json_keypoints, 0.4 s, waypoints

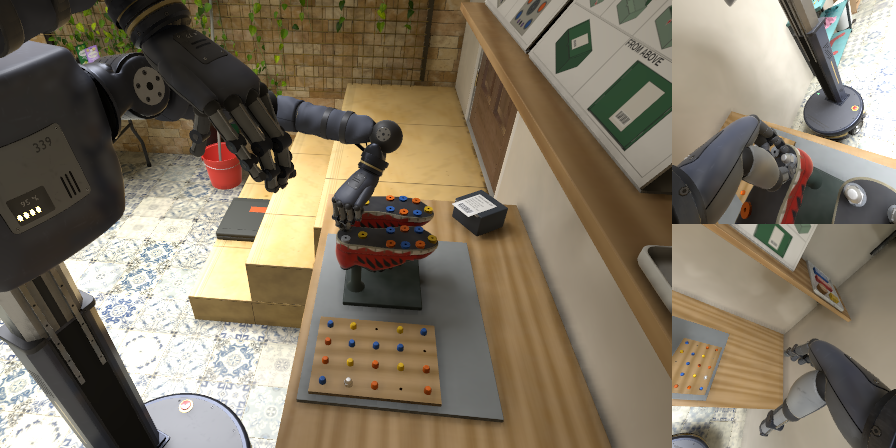R 439 55 613, 0 0 -100, 100 0 0, 96, tips 15 -12 123, 21 106 124, 4 106 125, -13 107 122, -28 104 102. L 378 469 217, 0 0 -100, 32 95 0, 8, tips 15 -31 124, 16 -62 125, 6 -45 62, -10 -43 56, -22 -42 50. Base. Camera 718 -269 843, -35 71 -61, 89 45 0
{"right": {"points": [438.6, 54.7, 732.8, 380.6, 54.6, 612.8, 496.6, 54.7, 612.8], "thumb": [14.9, -12.0, 123.1], "index": [21.1, 105.6, 124.2], "middle": [3.9, 106.3, 125.3], "ring": [-12.6, 106.7, 121.6], "little": [-28.2, 104.4, 102.2]}, "left": {"points": [378.5, 469.2, 336.8, 382.8, 482.4, 216.8, 373.7, 455.9, 216.8], "thumb": [14.9, -30.7, 123.9], "index": [15.5, -62.1, 125.3], "middle": [6.5, -45.4, 62.3], "ring": [-10.5, -42.6, 55.6], "little": [-22.0, -41.7, 50.5]}, "base": [0.0, 0.0, 0.000]}

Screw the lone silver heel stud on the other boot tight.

{"right": {"points": [438.1, 54.8, 732.9, 380.1, 54.8, 612.9, 496.1, 54.8, 612.9]}, "left": {"points": [377.2, 469.2, 336.8, 373.6, 484.0, 216.8, 381.5, 453.7, 216.9], "thumb": [14.9, -28.8, 123.9], "index": [15.6, -64.8, 124.7], "middle": [6.5, -44.4, 69.3], "ring": [-10.5, -40.6, 61.6], "little": [-21.1, -39.7, 55.4]}}
